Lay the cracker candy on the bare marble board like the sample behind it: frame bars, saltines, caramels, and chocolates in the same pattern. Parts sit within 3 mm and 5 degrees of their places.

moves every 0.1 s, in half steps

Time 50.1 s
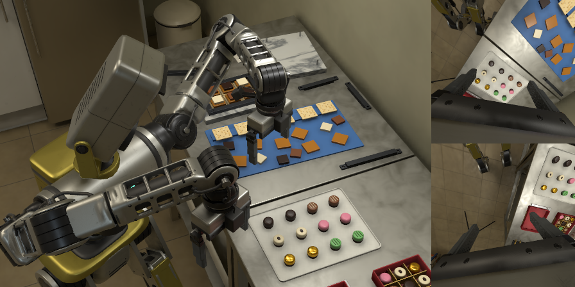C544 R492756446500600500569500573110e424715427 L521777534500600500569499573110e500738601

hold
hold
hold
hold
L506498500497498500500
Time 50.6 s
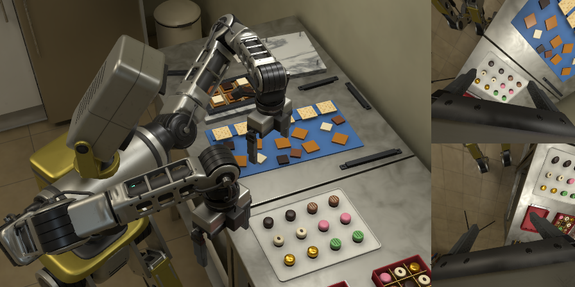C544 R493756446500600500569500573110e424715427 L521777535500600500569499573110e500739601

L518496503494494500500
L534494505492488499500
L549492508487484498500e507524508
L563492512483478499500e509536511
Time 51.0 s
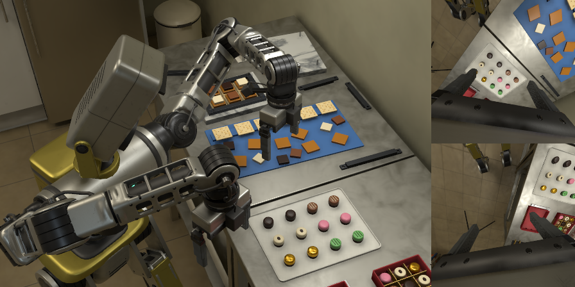C544 R492756446500600500569500573110e424714427 L530776536502600492561505579110e500742603

L577494518482474500500e512540508
L589498526482470500500e515544505
L598506534482468500500e518546503
L602518542483466502500e524550498
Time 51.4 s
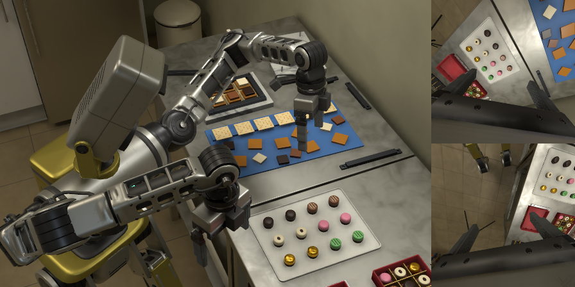C544 R492756446500600500569500573110e424715427 L550776542504597478541519589110e504751604

L604530547487464503500e529550491
L601542550491462508500e528542486
L597552551495464510500e536540480
L591556551499466508500e539536475
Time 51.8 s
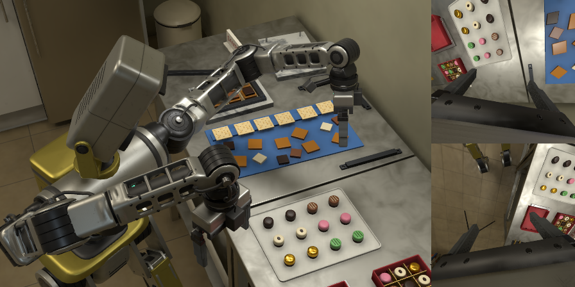C544 R493756446500600500569500573110e424715427 L572786553505596472514527595110e510762601

L583558547505466509500e538526470
L572558546511468509500
L563552546515472508500
Re499500498 L553542544517474507500e532506464
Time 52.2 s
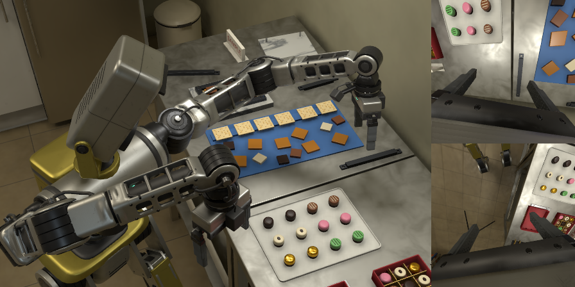C544 R493756446500600500569500573110e424715427 L587798563502598481490519598110e519767593

L544532542517476507500e525496465
L540524547520476504500e525490465
Re500498497 L530516540520482504500e521488472
L520508536515486503500e516490476
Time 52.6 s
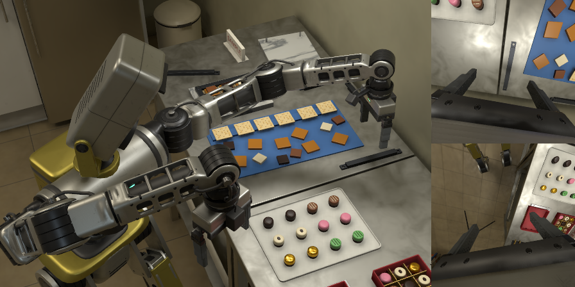C544 R493756446500600500569500573110e424714426 L594802572500600494475506597110e524765586

L515500529513488502500e511492480
L510498521510492502500e508492485
L505500512506494500500
hold
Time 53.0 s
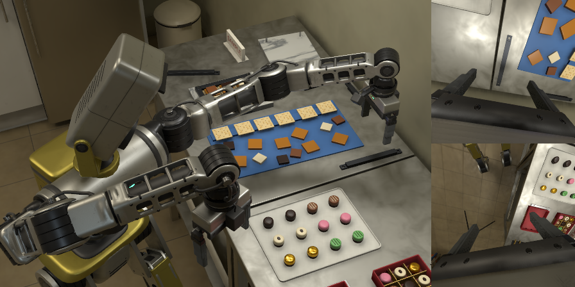C544 R493756446500600500569500573110e424714426 L596802576500600499469500595110e526764583

L501500502502500499500
hold
hold
L500526500500500500460
